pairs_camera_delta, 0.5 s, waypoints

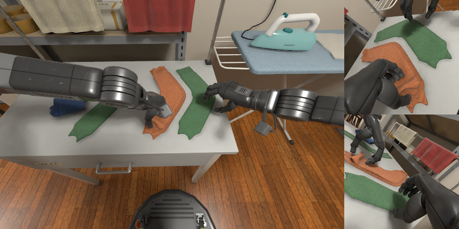R 148 -39 495, -34 26 90, -68 -74 -4, 40, tips 15 19 124, 21 74 126, 4 75 125, -12 75 122, -28 77 109. L -59 17 482, -7 66 74, -48 63 -61, 45, tips 15 -16 124, 21 -76 125, 4 -76 126, -13 -76 122, -27 -78 109. Base. Head 0 46. Camera 1253, 0 -57 -82

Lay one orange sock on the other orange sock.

R: position x=+0 y=+0 z=+0 grip=+1 thumb thumb_x=+0 thumb_y=-1 thumb_z=+0 index index_x=+0 index_y=+0 index_z=+0 middle middle_x=+0 middle_y=+0 middle_z=+0 ring ring_x=+0 ring_y=+0 ring_z=+0 little little_x=+0 little_y=+0 little_z=+0 | L: position x=+3 y=-3 z=+6 rotation rx=+2.3 ry=+1.3 rz=-0.9 grip=-2 thumb thumb_x=+0 thumb_y=-1 thumb_z=+0 index index_x=+0 index_y=+0 index_z=+0 middle middle_x=+0 middle_y=+0 middle_z=-1 ring ring_x=+0 ring_y=+1 ring_z=+0 little little_x=+0 little_y=+1 little_z=+0 | base forward=+0 left=+0 turn_left=+0.0
